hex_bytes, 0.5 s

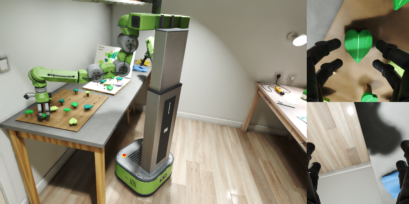R 4 578 1938, 0 100 0, -90 0 43, 126, tips 18 -74 147, 18 74 147, -18 74 147, -18 -74 147. L -602 663 1018, 0 100 0, -41 0 91, 52, tips 18 34 147, 18 -34 147, -18 -33 147, -18 34 147. Base. Camera 714, 5 45 89, 100 -10 0

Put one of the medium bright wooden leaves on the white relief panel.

800800800800800800000800800800800800800800800800800800800805806881800800800C6980079A7EE80087E7EE80087A7EE80078A7F3800800800
